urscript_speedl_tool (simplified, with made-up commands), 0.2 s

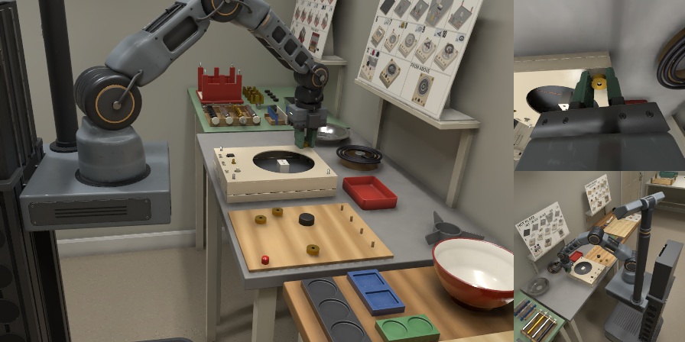R 152 427 1207, 0 100 1, 94 0 34, 22. Base. Camera 501, 2 40 92, 100 -5 0

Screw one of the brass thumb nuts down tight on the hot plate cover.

speedl(in_tool([0.000, 0.000, -0.002, -0.02, 0.00, 2.16]), a=5)
rq_move(255)
set_base([0.000, 0.000, 0.00])
